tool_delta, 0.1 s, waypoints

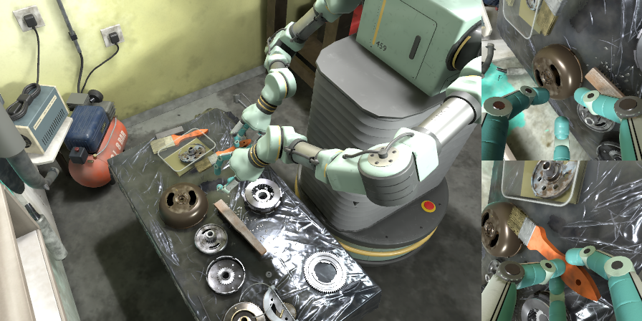R -34 946 822, -54 81 -24, 76 59 28, 9, tips 0 -4 141, 17 4 145, -16 2 145. L -70 884 644, -60 79 14, 79 55 28, 34, tips 0 25 147, 21 -12 147, -22 -13 146. Camera 1454, -2 78 63, 100 3 0

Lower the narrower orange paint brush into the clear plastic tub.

R508456480493507519491t500501500i480496490m520496490 L501501501t500500500i500500500m500500500
